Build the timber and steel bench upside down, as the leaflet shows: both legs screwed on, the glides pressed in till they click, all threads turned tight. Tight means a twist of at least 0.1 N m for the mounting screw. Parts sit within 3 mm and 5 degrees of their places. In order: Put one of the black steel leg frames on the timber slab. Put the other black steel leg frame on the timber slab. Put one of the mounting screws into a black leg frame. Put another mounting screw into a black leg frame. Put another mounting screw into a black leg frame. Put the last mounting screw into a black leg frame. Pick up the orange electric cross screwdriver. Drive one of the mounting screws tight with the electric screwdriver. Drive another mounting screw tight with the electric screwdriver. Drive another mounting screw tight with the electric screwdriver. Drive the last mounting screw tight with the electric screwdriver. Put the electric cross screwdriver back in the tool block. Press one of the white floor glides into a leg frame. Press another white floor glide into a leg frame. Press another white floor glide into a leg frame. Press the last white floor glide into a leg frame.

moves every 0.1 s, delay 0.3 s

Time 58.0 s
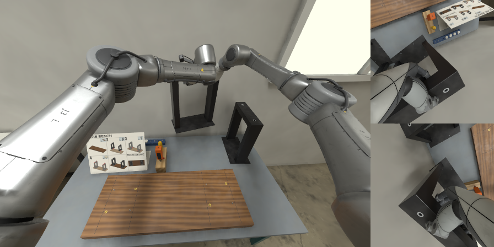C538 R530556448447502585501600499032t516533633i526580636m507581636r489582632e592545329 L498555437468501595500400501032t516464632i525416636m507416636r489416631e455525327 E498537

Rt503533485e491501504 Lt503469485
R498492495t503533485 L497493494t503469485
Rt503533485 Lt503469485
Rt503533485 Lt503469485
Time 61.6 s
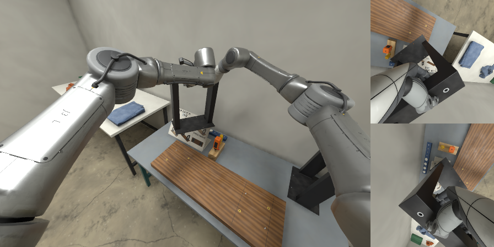C538 R530558447447502585501600499031t516533633i526581636m507581636r488582632e593548328 L498558437468501595500400501032t516463632i525416636m507416636r489415631e454527328 E498537

R493499489501496501500t503533485 L494499484501496500500t503469485
R490502488501495501500t503533485 L492502482501494500500t503469485
R488507487500493501500t503533485 L491507478501493500500t503469485
R485511485500490501500t503533485 L488512474501491500500t503469485
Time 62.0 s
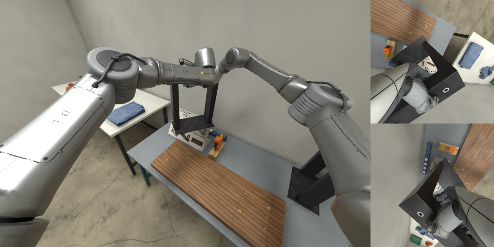C538 R529559446445502584502600499031t516533633i526581636m507581636r488582632e593549328 L497559436466501594500400501031t516463632i525416636m507415636r489415631e453527328 E498537

R481517483501488500500t503533485 L487517470501488500500t503469485
R479521482501486500500t503533485 L485521468501486500500t503469485
R478525482500486501500t503533485 L486524467501486500500t503470485
R477527481500486501500t503533485 L486526468501486500500t503469485
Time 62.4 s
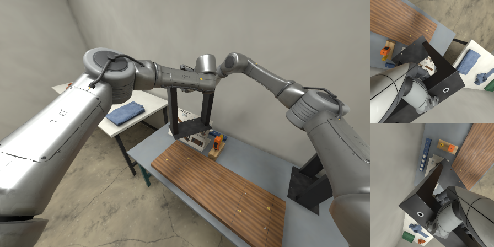C538 R523566443435503576502600498031t516533633i526580636m507581636r488582632e594555328 L493565428455502590500400502031t516463632i525416636m507415636r489415631e451528329 E498537

R478529481501487501500t503533485 L486529469501486500500t503469485e506521504
R479530482501488501500t503533485 L486530471501487500500t503470485e507521504
R480531482501489501500t503533485 L488531472501489501500t503469485e505522503
R481531482500490501500t503533485 L488531473501490501500t503470485e503524503
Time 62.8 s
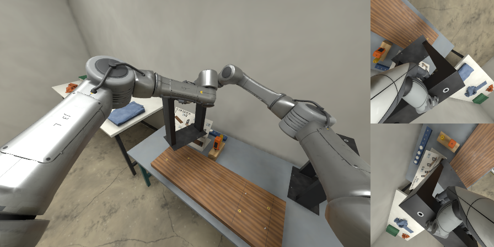C538 R514580437421503561503600498031t516533633i526581636m506581636r488582632e591567329 L487579416438502579499400502031t516463632i525416636m507415636r489415631e450534330 E498537

R482533481500491501500t503533485 L488533474501491500500t503470485e502524503
R483533481500492501500t503533485 L488533475501492500500t503470485e501523502
R485531481500494500500t503533485 L489531476501493500500t503470485
R487527482500495500500t503533485 L491527478501495501500t503470486
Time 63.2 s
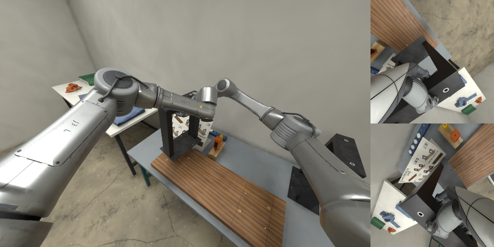C538 R505595431412502548502600499031t516533633i526581636m506581636r488582632e588578328 L482595406426501568500400502031t516463632i525416636m507415636r489415631e449542332 E498537

R490521484501496501500t503533485 L492521481501496501500t503470486
R493515486t503533485 L493515483501497500500t503470485
R495509488500498500500t503533485 L494510486501498500500t503470485
R496504491t503533485 L495505489t503470485
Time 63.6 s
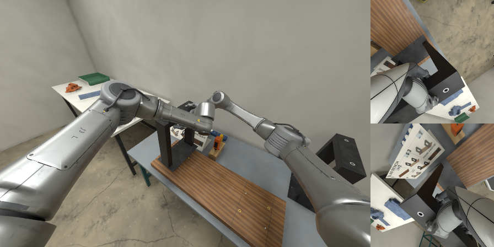C538 R499611424408503540502600499031t516533633i526581636m506581636r488582632e586587326 L478610398421501561500400501031t516463632i525416636m507415636r489415631e449549332 E498537

R497500493t503533485 L496500492t503470486
Rt503533485 Lt503470486
Rt503533485 L498494495t503470486
R500493496t503533485 Lt503470485
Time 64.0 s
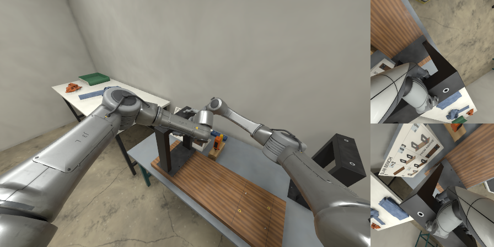C538 R497617422408503538503600499031t516533633i526581636m506581636r488582632e586590325 L477616395419501559499400501031t517463632i525416636m507415636r489414631e448553333 E498537

Rt503533485 Lt503470485
Rt503533485 L499494496t503470486
R501494498t503533485 L499494497t503470486
R501495499t503533485 L500495498501499501500t503470486
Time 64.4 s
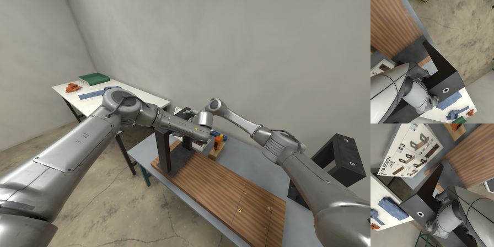C538 R497617422408503538503600499031t516533633i526581636m506581636r488582632e586590325 L476616394419501559499400501031t517463632i525415636m507415636r489414631e448553333 E498537

R501495500t503533485 L500495500t503470486r500506499
R501495500500499501500t503533485 L500495500t503470485
R501494499t503533485 L499495499t503470486
R500494498t503533485 Lt503470486
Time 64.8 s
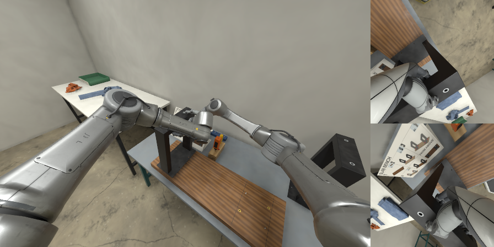C538 R497618422407503538503600499031t516533633i526581636m506581636r488582632e585590326 L477617395419501558499400501031t517463632i525416636m507415636r489414631e449554333 E498537

Rt503533485 Lt503470486
Rt503533485 Lt503470486
Rt503533485 Lt503470486
Rt503533485 Lt503470486
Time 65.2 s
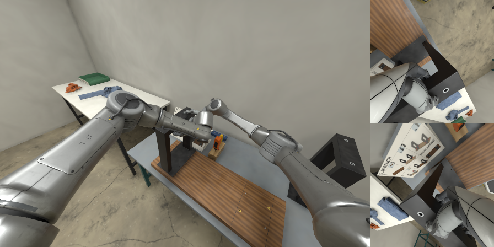C538 R497618424407502537502600499031t516533633i526581636m506581636r488582632e583590326 L477617396419501558499400501031t517463632i525415636m507415636r489414631e450554332 E498537

Rt503533485 L498494495t503470486
R500495495t503533485 L498495495t503470486
R500497495t503533485 L498497495t503470485
R500498495t503533485 L498498495t503470486
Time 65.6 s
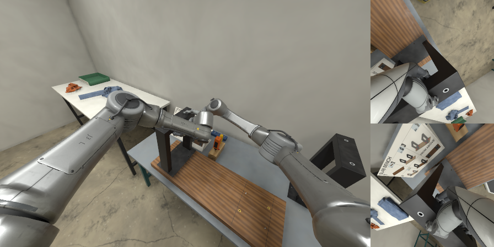C538 R497618424407503537502600499031t516533633i526581636m506581636r488582632e583590326 L477617396419501558499400501031t517463632i525416636m507415636r489414631e450554332 E498537

R500498495t503533485 L498499495t503470486
R500498495t503533485 L498499495t503470486
R500499496t503533485 L498499495t503470486
R500499496t503533485 L498499495t503470486
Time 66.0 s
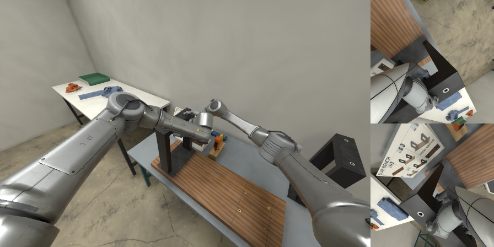C538 R497620423407503537502600499031t516533633i526581636m506581636r488582632e583591325 L477619396419501558499400501031t517463632i525416636m507415636r489414631e450556332 E498537

R500499496t503533485 L498499495t503470486
R500499496t503533485 L498499496t503470486
R501500496t503533485 L499500496t503470485
R502502496500501500500t503533485 L500501496t503469485
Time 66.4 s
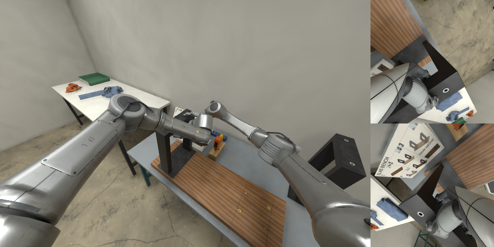C538 R497623423407502537502600499031t516533633i526580636m506581636r488582632e582592325 L477622396419501558499400501031t516463632i525416636m507415636r489414631e450557332 E498537

R502504496t503533485 L500503496t503468485m499519495r500506499
R502505496t504534485i497470491 L500504496t503467485
Rt504536484i497472491 Lt504466484i498527493m499517495
R502504496t504537484m500484495 Lt504464483i498525493m500516495
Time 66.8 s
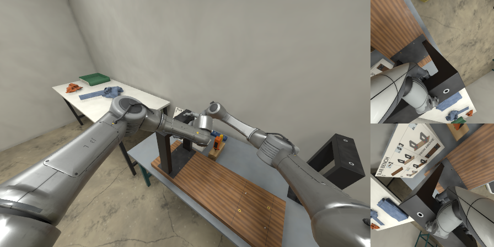C538 R497623424407502538502600500032t516531633i526579636m506579636r488580632e582593326 L477623397418500558500400500031t516465633i525418636m507418636r489416631e451559334 E498537

Rt504537484 L500502496t504464482
Rt504537484 Lt504464483m500515496
R500495498500500500500t504537483 L500495498500500500500t504463483
Rt505537483 Lt505463483r500503500
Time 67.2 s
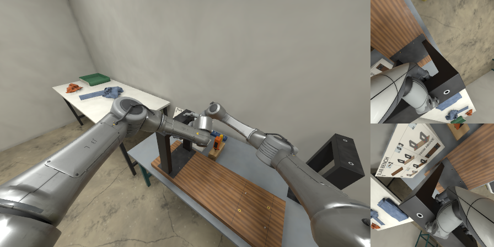C538 R497624425407501538501600500032t515530633i526578636m507578636r488579632e581594327 L477623398419500558500400500032t516467633i524419636m507419636r489418631e451559334 E498537

Rt504537484 Lt504465483
R502496496t504536484 Lt504465483m499517495
Rt504536484 Lt504465483i498527493
R501494496t504535484i497471491m499482494 L501494496t504466483
Rt504535484 L500494497t504466483
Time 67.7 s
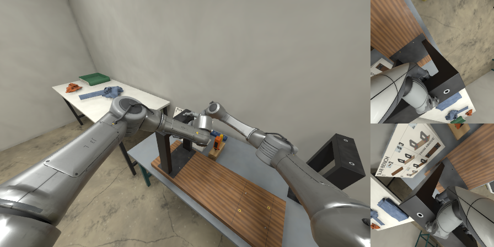C538 R497623425407502538502600500032t516532633i526579636m507579636r488580632e582593326 L477623397418500558500400500032t516465633i525418636m507417636r489417631e451559333 E498537

Rt504534485i497470491r500493498 Lt504466484
Rt504534485 Lt504466484
Rt504534485 Lt504466484
R500498496t502526490i498477494m500486496r500495499 L500499496t503474489i499521495m500514496r500504500
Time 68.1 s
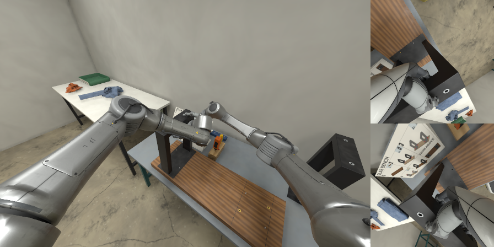C538 R496623425407502538502600500032t516532633i525579636m506580636r488581632e581593326 L476622397419500558500400500031t516465632i525417636m506417636r489416631e450558333 E498537

Rt501509498i499492499m500495499r500498500 Lt501491497i500507499m500505499r500501500
Rt500499500i500501500m500501500r500501500 Lt500500499i500499500m500499500r500499500
Lt500501500
R501499496t500498500i500499500r500500499 Li499500500r500499500
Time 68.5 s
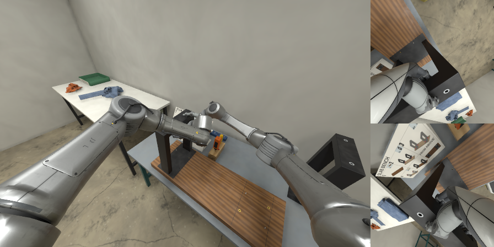C538 R496623425408502538502600500033t516532633i525580636m507580637r488581632e581593326 L476623398419500558500400500032t516465633i525417636m507417636r489416632e450559333 E498537

Rm500498499r500499500 Lm500501500
Rt499496500i500499499m500499499r500500499 Lt500503500i500499500m500499500r500498500
Rt499491501i499500499m500501499r500503500 Lt498509501i500496500m500496499r500494500
Rt498487501i499503498m500504498r501507499 Lt497517501i500492499m500493498r500490499
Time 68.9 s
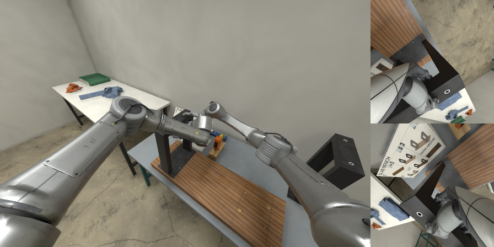C538 R496623425408501538501600500039t515531633i526586637m506585637r488585632e581593327 L476622398418500558500400500037t516467633i525413636m507413637r489413632e451559334 E498537

Rt498486501i499506499m500508498r501512500 Lt497518501i500491499m500492498r500491500
Rt498489500i499507499m500508498r501508500 Li500495499m500496499r500495500
Ri500503500m500504500r500503500 Li501500500m499500500r500499500
R499501498i500499500m500499500r500498500 L499500499i500503500m500503500r500502500
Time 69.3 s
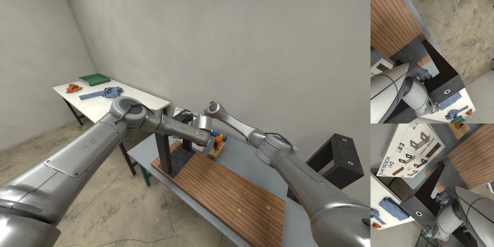C537 R496623426408501538501600500055t513518634i525589635m507590635r489593631e581593328 L476622398419499558500400499059t513482634i525406635m507407635r489404631e450559334 E498537

R503504495i500497500m500497500r500497500 L502503496t500501500i500504500m500503500r500503500
R508507492m500496500r500497500 L506506492499501499500t500501500m500503500r500503500
R513505491r500497500 L510504489i500503500r500503500
R516501489r500497500 L514500487500500500500m500502500r500503500
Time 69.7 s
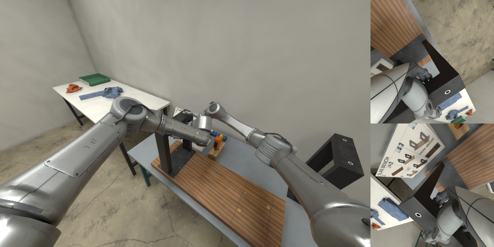C537 R497624425407501538501600500064t512512634i525591635m507593635r489595631e581594327 L477623398418500558500400500064t512487634i525407635m507407635r489404631e451560334 E498537

R523499485 L521499482r500503500
R530498481 L528499478500501500500
R539497481500500500500 L531498476500504500500
R543497482500501500500 L530497478500508500500r500501500
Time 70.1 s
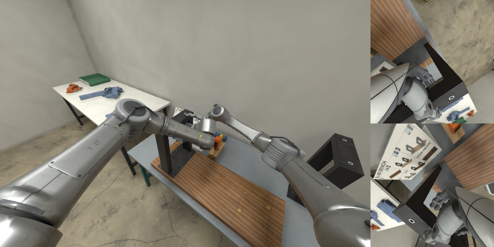C537 R505626421408502538502600500062t512512634i524590635m507590635r489591631e590596323 L483625393419500558500400500062t512488634i525410635m506410635r489408631e455561333 E498537

R537496489500503500500 L519496488500513500500
R528495497500504500500 L506496499500517500500
R523495502500504500500 L499496505500519500500
R523496503500505500500 L499496505500519499500e484487504
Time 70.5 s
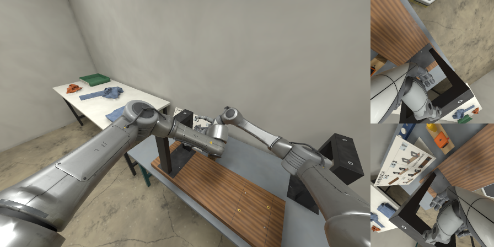C537 R521625415409502541502600500062t512512634i524590635m507590635r489591631e603596316 L495624385426500568500400501062t512488634i525410635m506410635r489409631e459561333 E498537

R525494502500505500500 L501495505500519499500e484484504
R527493502500505500500 L503494505500519500500e482487503
R527492502500505500500 L503494505500519500500
R526493502500505500500 L502494506500519500500
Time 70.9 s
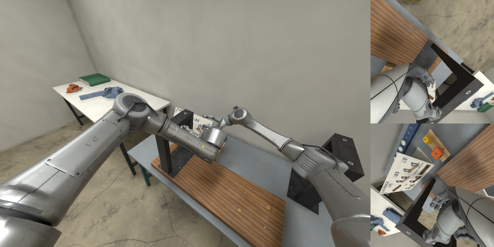C537 R533623416412502547502600499062t512512634i524590635m507590635r489591631e610595312 L498622388448501586499400500062t512488634i525410635m506410635r489409631e452554334 E498537

R526492503500505500500 L501494507500519500500
R527491504500504500500 L502493508500519500500
R527490504501504500500 L503493509500519500500
R528489504501505500500 L504493510500520500500
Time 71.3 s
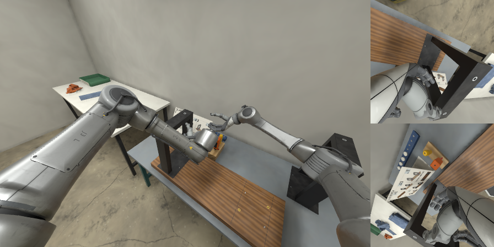C537 R544621418416502554501600499062t512512634i524590635m507590635r489591631e615593309 L500620392474501597500400501062t512488634i525410635m506410635r489409631e443549335 E498537

R528488503500505500500 L505492510500520500500
R527487504500504500500 L505491511500519499500
R527487505500504500500 L505491512500519499500
R526486505500504500500 L506491513500520500500
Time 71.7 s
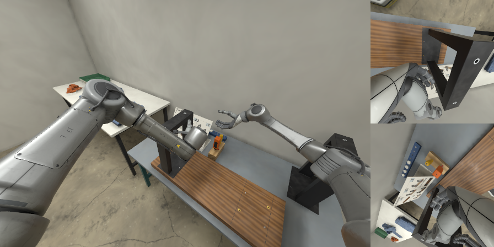C537 R557617420419502559501600499062t512512634i524590635m507590635r489591631e619590306 L504618397503501600500400501062t512488634i525410635m506410635r489409631e434545335 E498537

R525485505500503500500 L507490514500520500500
R524485506501503500500 L508488515500520500500
R522484506501503500500 L509488516500520499500
R519485505500503500500 L510488516501519499500
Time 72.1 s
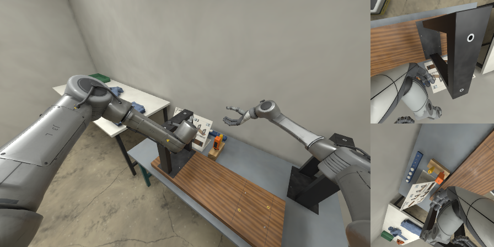C537 R569611423422502563501600499062t512512634i524590635m507590635r489591631e622586306 L509614402530501595500400501062t512488634i525410635m506410635r489409631e425543334 E498537

R513487504500502500500 L509489514501517500500
R509490504 L507490511500515500500
R505492503500501500500 L505492508500511500500
R503494501 L503495506500507499500
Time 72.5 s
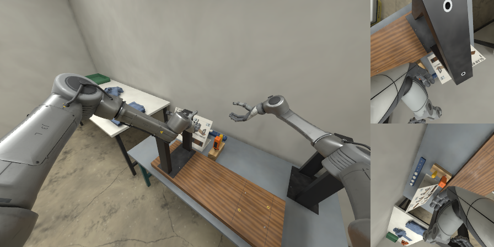C537 R578606426425501566501600499062t512512634i524590635m507590635r489591631e623583306 L514610408555500584500400501062t512488634i525410635m506410635r489409631e420542333 E498537

L501497502500504499500
hold
hold
hold
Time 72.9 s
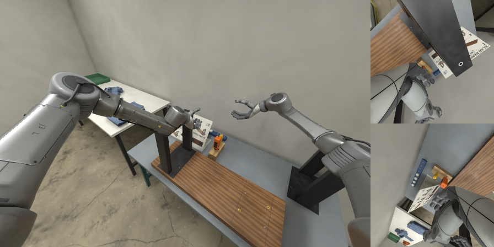C537 R580604428425501566501600499062t512512634i524590635m507590635r489591631e622582307 L517608411564500577499400501062t512488634i525410635m506410635r489409631e419541332 E498537

B500498497
B501493488
B503485475
L503499499 B504476461
B505469449
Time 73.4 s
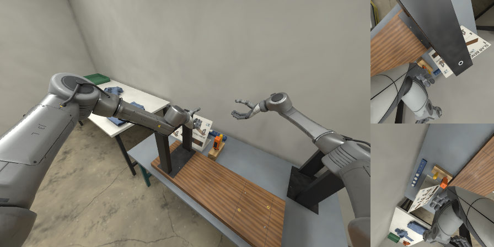C537 R580604428425501566501600499062t512512634i524590635m507590635r489591631e624582306 L517608411564500576499400501062t512488634i525410635m506410635r489409631e421542333 E498537

B506464439
B506459432
B506456427
B506455424
